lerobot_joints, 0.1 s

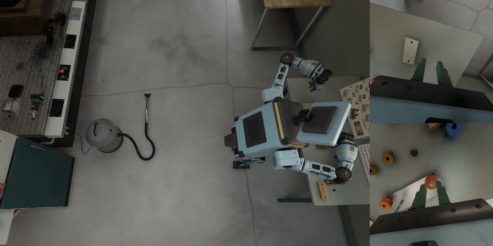R joints 131 26 -103 95 99 -81 82, 525 -102 69, 0 1 -100, -26 -96 -1, 25. L joints 141 71 -95 114 -78 100 44, 442 368 168, 0 0 -100, 1 100 0, 27. Torso joints 359. Base. Camera -640 -495 1793, -1 35 -94, 100 -4 -2
{"right_j1.pos": 130.7, "right_j2.pos": 26.1, "right_j3.pos": -102.5, "right_j4.pos": 95.0, "right_j5.pos": 99.0, "right_j6.pos": -81.1, "right_j7.pos": 82.4, "right_grip.pos": 23, "left_j1.pos": 140.9, "left_j2.pos": 70.5, "left_j3.pos": -95.1, "left_j4.pos": 113.7, "left_j5.pos": -78.3, "left_j6.pos": 100.2, "left_j7.pos": 43.6, "left_grip.pos": 24, "t1.pos": 358.9, "forward.pos": 0.0, "left.pos": 0.0, "turn_left.pos": 0.0}

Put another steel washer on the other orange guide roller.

{"right_j1.pos": 131.8, "right_j2.pos": 30.2, "right_j3.pos": -101.6, "right_j4.pos": 96.0, "right_j5.pos": 99.6, "right_j6.pos": -83.0, "right_j7.pos": 77.9, "right_grip.pos": 23, "left_j1.pos": 140.9, "left_j2.pos": 70.4, "left_j3.pos": -95.1, "left_j4.pos": 113.8, "left_j5.pos": -78.3, "left_j6.pos": 100.2, "left_j7.pos": 43.8, "left_grip.pos": 24, "t1.pos": 359.0, "forward.pos": 0.2, "left.pos": -0.1, "turn_left.pos": 0.0}
